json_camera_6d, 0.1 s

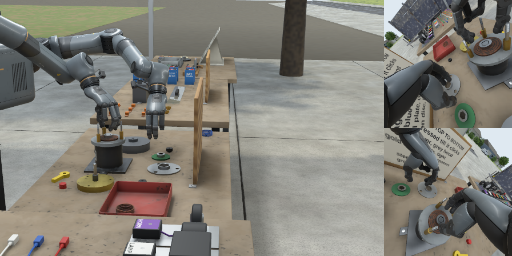R -286 -11 1673, -1 96 27, 77 18 -61, 39, tips 17 19 123, 26 75 125, 6 75 124, -13 41 67. L -138 16 1734, -1 96 26, -5 -26 96, 40, tips 16 -19 123, 26 -75 125, 6 -75 125, -13 -40 66. Base. Camera 591, 1 -96 -27
{"right": {"position": [-0.286, -0.011, 1.673], "rotation": [0.637, -0.204, 0.743, 0.771, 0.180, -0.611], "gripper": 0.039, "thumb": [0.017, 0.019, 0.123], "index": [0.026, 0.075, 0.125], "middle": [0.006, 0.075, 0.124], "ring": [-0.013, 0.041, 0.067]}, "left": {"position": [-0.138, 0.016, 1.734], "rotation": [-0.999, 0.002, -0.047, -0.046, -0.264, 0.963], "gripper": 0.040, "thumb": [0.016, -0.019, 0.123], "index": [0.026, -0.075, 0.125], "middle": [0.006, -0.075, 0.125], "ring": [-0.013, -0.040, 0.066]}, "base": [0.000, 0.000, 0.000]}

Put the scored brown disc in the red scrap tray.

{"right": {"position": [-0.286, 0.009, 1.678], "rotation": [0.637, -0.206, 0.743, 0.771, 0.179, -0.611], "gripper": 0.040, "thumb": [0.017, 0.019, 0.123], "index": [0.026, 0.075, 0.125], "middle": [0.006, 0.075, 0.124], "ring": [-0.013, 0.041, 0.067]}, "left": {"position": [-0.138, 0.016, 1.734], "rotation": [-0.999, 0.001, -0.047, -0.046, -0.264, 0.963], "gripper": 0.040, "thumb": [0.016, -0.019, 0.123], "index": [0.026, -0.075, 0.125], "middle": [0.006, -0.075, 0.124], "ring": [-0.013, -0.040, 0.066]}, "base": [0.000, 0.000, 0.000]}
